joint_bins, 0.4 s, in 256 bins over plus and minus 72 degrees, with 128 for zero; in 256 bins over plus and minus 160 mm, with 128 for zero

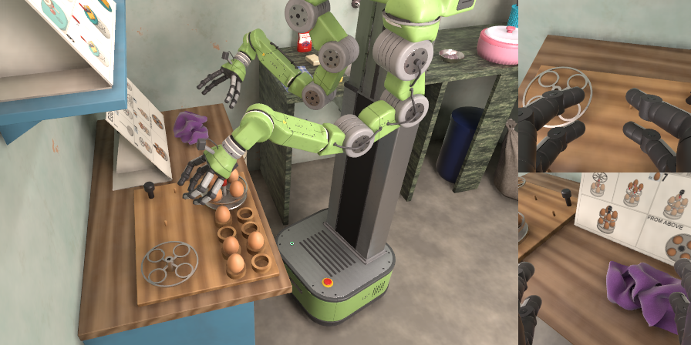R joints 70 -49 57 112 103 -126 73, 359 -347 162, 81 20 -55, 25 -97 0, 126, tips 18 -74 147, 18 74 147, -18 74 147, -18 -74 147. L joints -11 -16 71 63 23 -80 113, 663 85 174, 75 -15 -64, -19 -98 0, 38, tips 18 27 147, 18 -27 146, -18 -27 146, -18 27 146. Torso joints 684. Base. Camera 930 852 884, -41 -65 -63, -84 54 -1

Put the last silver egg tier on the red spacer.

128 128 128 128 128 128 128 255 128 128 128 128 128 128 128 128 128 128 128 128 144 165 107 98 145 138 98 77 128 128 128 128 128 128 128 128 128 128 128 128 128 128 128 128
